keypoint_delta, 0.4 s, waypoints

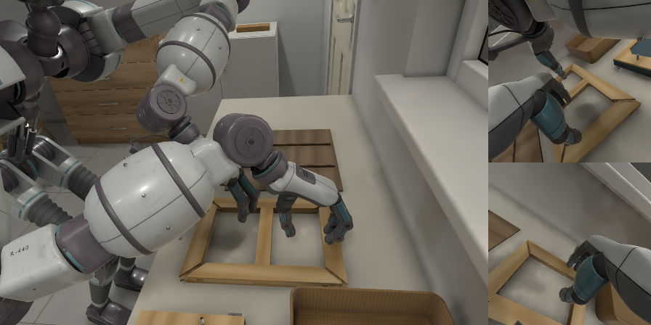R 90 482 465, -1 100 0, 99 1 -12, 54, tips 21 21 153, 30 95 155, 6 96 155. L -88 481 542, 0 100 0, -94 0 34, 73, tips 21 -11 154, 29 -104 155, 6 -105 155. Camera 548, -5 55 83, 100 9 0

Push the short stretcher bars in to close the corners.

R545513530507501501498499502t500499500m500500500 L460514480500501480501501524t501499500i500500500m500500500
